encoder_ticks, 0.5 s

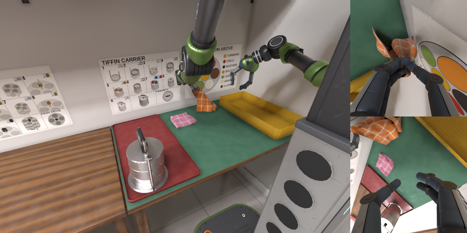R joints 9 -24 130 48 -69 122, 410 -161 270, 27 22 -94, -65 -67 -34, 32, tips 0 -25 145, 12 24 147, -12 24 147. L joints -16 29 43 95 -25 107, 705 -83 176, 25 -63 -73, 83 -25 49, 0, tips 0 4 146, 12 -5 147, -12 -5 148. Torso joints 794. Base. Camera -228 466 570, 80 -33 -50, -40 -92 -4
2154,1781,3523,2596,1266,3435,32,0,-25,145,12,24,147,-12,24,147,1867,2380,2537,3127,1763,3261,0,0,4,146,12,-5,147,-12,-5,148,794,0,0,2048

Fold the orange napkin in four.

2154,1779,3520,2597,1269,3433,32,0,-26,145,12,25,146,-12,24,147,1868,2382,2530,3136,1763,3251,1,0,-19,132,12,12,138,-12,15,137,797,0,0,2048
